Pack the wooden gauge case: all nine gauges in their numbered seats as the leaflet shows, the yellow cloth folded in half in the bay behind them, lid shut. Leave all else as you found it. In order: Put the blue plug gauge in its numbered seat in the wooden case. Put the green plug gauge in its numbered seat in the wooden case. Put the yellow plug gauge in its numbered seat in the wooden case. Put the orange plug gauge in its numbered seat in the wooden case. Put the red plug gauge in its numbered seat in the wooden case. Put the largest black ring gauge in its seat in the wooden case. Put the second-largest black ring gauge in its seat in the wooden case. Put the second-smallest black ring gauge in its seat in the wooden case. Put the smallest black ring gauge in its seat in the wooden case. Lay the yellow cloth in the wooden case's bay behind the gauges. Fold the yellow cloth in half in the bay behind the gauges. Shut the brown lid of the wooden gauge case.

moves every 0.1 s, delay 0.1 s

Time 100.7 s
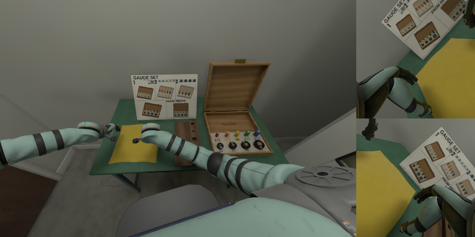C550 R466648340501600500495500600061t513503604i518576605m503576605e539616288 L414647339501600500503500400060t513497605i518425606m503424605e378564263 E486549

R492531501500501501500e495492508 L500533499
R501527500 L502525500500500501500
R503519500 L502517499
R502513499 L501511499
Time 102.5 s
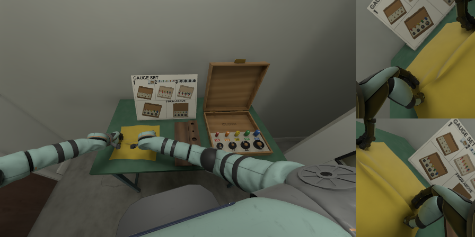C550 R462663341500600501498499600028t512518605i518561606m503556605e533612292 L413664339500600501503501400018t514471601i518439605m503440604e382577264 E486549

Rt500505500m500496500 Lt500495499i499510499m500506500
Rt500505500 Lt500496499i500507499m500507499
Rt501504498i500493499 Lt500495499i500507499m500506499
Rt501511496i500488498m500497498 Lm500505499
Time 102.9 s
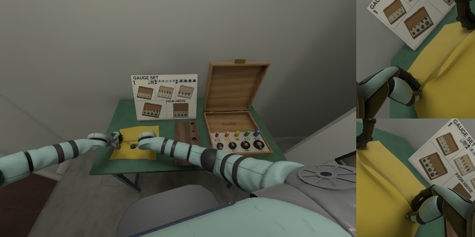C550 R462663340500600501498499600016t512526605i517560606m503550605e533612291 L413664339500600501502501400004t514464600i517449603m504446604e382577263 E486549

Rt502517493i500484496m500495497 Lt500495498i500507498m500505499
Rt502516493m500495497 Lt500494498i500507498m500504500
Rt501511496 Li500508498m500503500
Lt500493498m500502500
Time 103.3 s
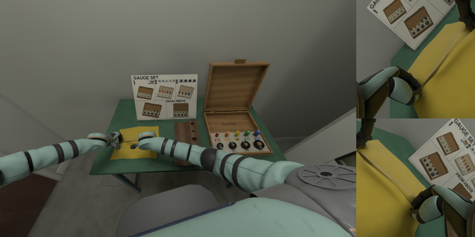C550 R462664340500600500498500600000t513536601i518549603m503547603e533612291 L413664339500600501502501400000t514463601i518451603m504453603e382577263 E486549

Rm501496499 Lt500492497i499508497m500503499
Ri499493498 Li499509497
Rt501510496m501495499 Lt500491497m500503500
L501500499
Ri500492497m500495498 Li500510497
Lt501490496i500511496m500503499
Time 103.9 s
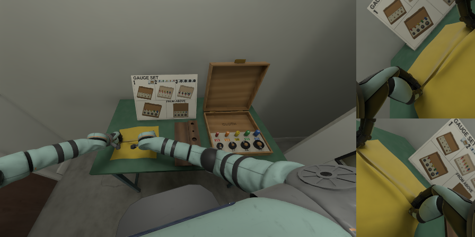C550 R462664341500600500498500600000t513536602i517549604m504546604e533612292 L413664339500600501502501400000t514463602i517452604m503456603e382577264 E486549

R501497499m500495498 L501498499
R501493499 L501495499t501489495
R500490500t501511495 L502491500
R500487500 L503487499
R499483499 L504482498
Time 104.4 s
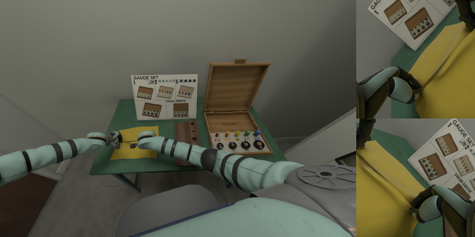C550 R462662340500600500498500600000t513536602i518548604m504546604e533612291 L413662339500600501502501400000t514463602i517452605m503458602e382576263 E486549

R499479498 L503478499e496484502
R500477499 L503477500e496482503
R501478500e500496507 L502478499i499511496
R501483499e501494510 L501482499
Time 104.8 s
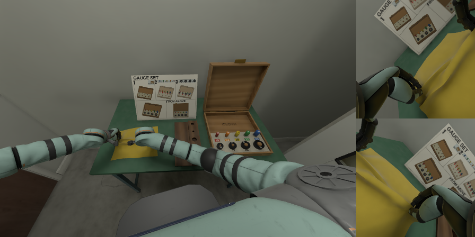C550 R461655340500600500498500600000t513536602i518548604m504546604e533612291 L414655339500600501503501400000t514463602i517452605m503458602e379570263 E486549

R501488499e501494508 L501487500
R501492500 L501493499i500512495m500501500
L501496499
hold
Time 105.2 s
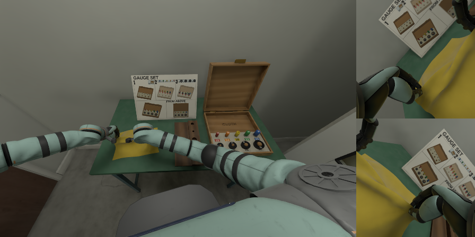C550 R461648340500600500497500600000t513536602i518548604m504546604e533610294 L414649339500600501503501400000t514463602i516452605m503458602e378566263 E486549

hold
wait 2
R503499499 L502497499
hold
R502499499
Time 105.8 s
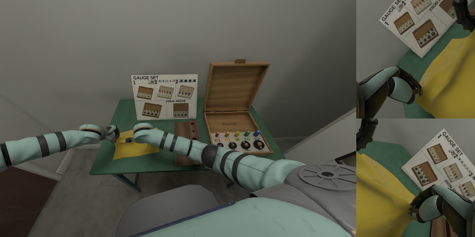C550 R461648340500600500498500600000t513536602i518548604m504546604e534611294 L414648339500600500502500400000t514463602i517452605m503459603e378566263 E486549

hold
hold
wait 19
R502488499 L501488499
R502476499 L501477499
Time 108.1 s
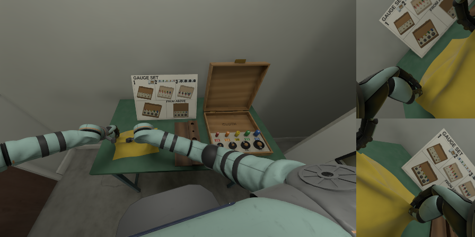C550 R461648340500600500498500600000t513536602i518548604m504546604e534611294 L414648339500600500502500400000t514463602i517452605m503459603e378566263 E486549

R501464499e495495503 L502465499
R502455500e495490511 L503455499
R507452503e496490511 L507452500
R515454508e498493507 L515454502500499500500
